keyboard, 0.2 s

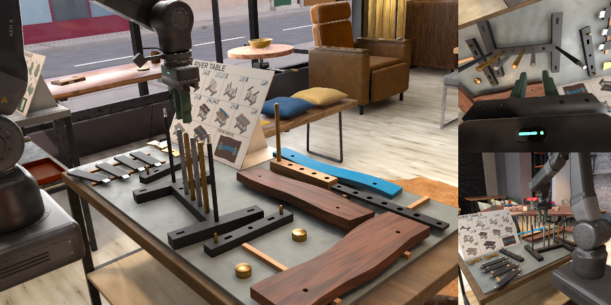R -131 294 1062, 0 100 0, -46 0 89, 30. Base. Camera 532, -3 35 94, 100 8 0

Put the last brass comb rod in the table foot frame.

> d31 r9 w21 q1
